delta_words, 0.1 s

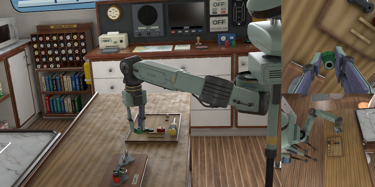R -57 588 1369, 0 100 0, 92 0 38, 26. Base. Camera 685, -2 31 95, 100 7 0

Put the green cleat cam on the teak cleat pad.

R left 7 up 2 near 21 ccw 22 close 25 B500500500
